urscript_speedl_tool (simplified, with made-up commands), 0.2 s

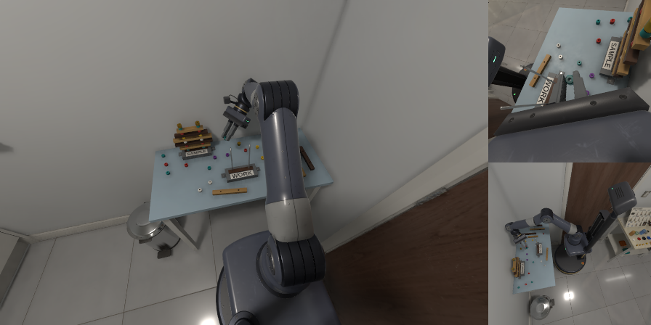R -79 550 564, -50 70 -51, -71 0 70, 16. Base. Head -14 53. Camera 719, 0 79 61, 100 0 0

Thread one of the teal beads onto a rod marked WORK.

speedl(in_tool([0.002, -0.002, 0.000, 0.03, -0.01, -0.02]), a=5)
rq_move(254)
set_base([0.000, 0.000, 0.00])
set_head([0.00, 0.00])
